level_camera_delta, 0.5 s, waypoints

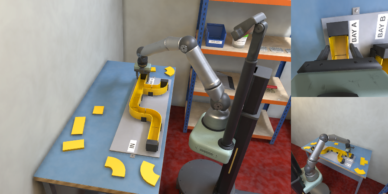R 8 922 1549, 4 98 21, 99 0 -17, 66. Base. Camera 980, 2 58 82, 100 -3 0

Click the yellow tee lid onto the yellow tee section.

R506449563502495500511 B500500500
